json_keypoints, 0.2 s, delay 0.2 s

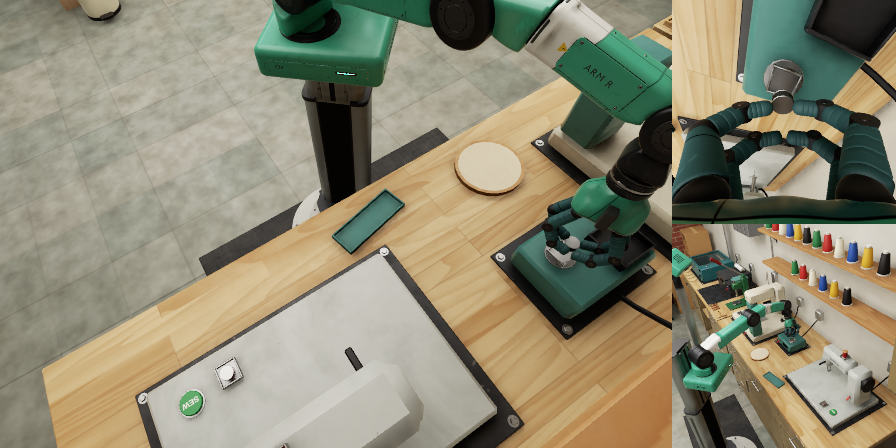R 471 558 128, 22 -10 -97, 39 92 0, 18, tips 18 -18 131, 18 17 131, -18 10 129, -18 -10 129. Camera 823 284 747, -46 -18 -87, -23 97 -8
{"arm": {"points": [444.1, 569.6, 244.2, 463.2, 540.1, 127.9, 478.4, 575.4, 127.8], "thumb": [18.4, -17.8, 131.5], "index": [18.4, 16.6, 131.5], "middle": [-18.4, 10.1, 129.0], "ring": [-18.4, -10.2, 129.1]}}

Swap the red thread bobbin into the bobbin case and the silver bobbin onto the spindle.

{"arm": {"points": [443.0, 570.6, 211.9, 465.3, 548.1, 95.5, 474.5, 570.1, 95.5], "thumb": [18.4, -14.3, 129.5], "index": [18.4, 10.6, 129.0], "middle": [-18.4, 9.7, 128.9], "ring": [-18.4, -9.8, 129.0]}}
